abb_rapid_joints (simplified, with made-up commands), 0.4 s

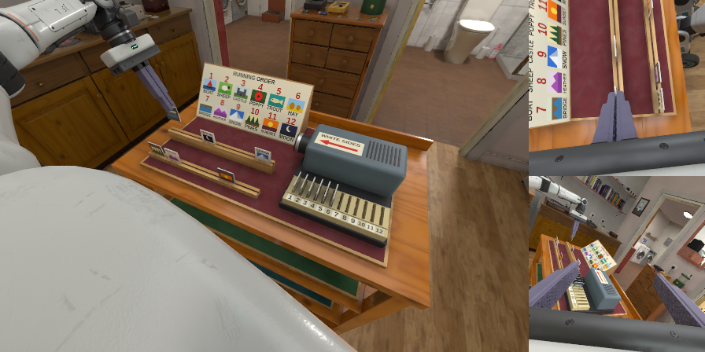R joints 25 33 35 122 -66 93 -45, 379 -229 356, 37 92 -7, 86 -32 41, 128. L joints 117 81 -114 51 -64 99 -100, 396 611 135, 13 -39 -91, -96 -29 -1, 1. Torso joints 279. Base. Head 39 49. Camera 131 49 466, 51 41 -75, 63 -78 0
T_ROB_R: MoveAbsJ [24.6,33.0,34.9,122.5,-65.9,92.6,-44.8], v10, fine, tool0;
T_ROB_R: g_MoveTo 128.0;
T_ROB_L: MoveAbsJ [116.5,80.7,-113.7,51.3,-64.5,99.1,-100.4], v10, fine, tool0;
T_ROB_L: g_MoveTo 1.4;
Set_torso [279.3];
Set_base [0.0,0.0,0.0];
Set_head [38.8,48.7];

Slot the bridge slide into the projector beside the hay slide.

T_ROB_L: MoveAbsJ [121.6,89.8,-109.2,74.2,-69.8,95.0,-72.4], v300, fine, tool0;
T_ROB_L: g_MoveTo 0.0;
Set_head [38.7,48.7];
